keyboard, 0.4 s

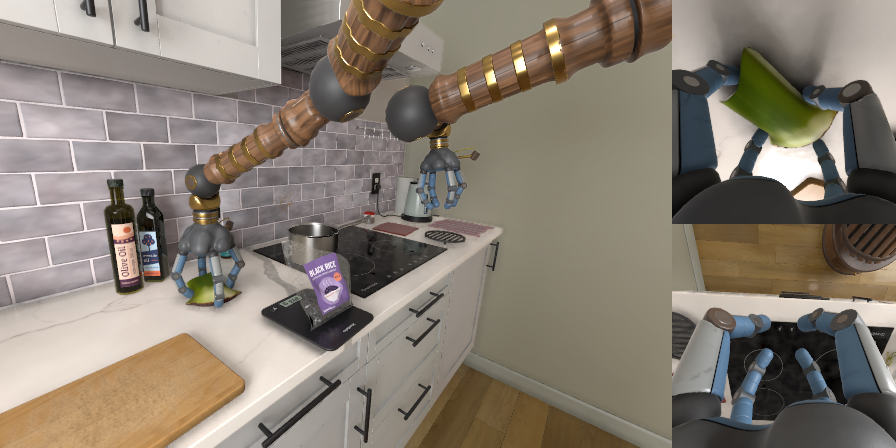R 362 165 993, 13 99 -10, -98 12 -13, 59, tips 0 -39 179, 38 0 178, 0 39 179, -39 0 179. L -321 372 735, 0 100 0, 82 0 57, 78, tips 0 48 180, 83 -1 179, 0 -49 180, -85 0 178. Camera 391, 1 25 97, 100 -4 0

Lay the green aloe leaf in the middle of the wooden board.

R> a1 x1 L> r16 s3 x18 thumb 0 -15 -5 index -25 0 -2 middle 0 22 -9 ring 24 0 -2
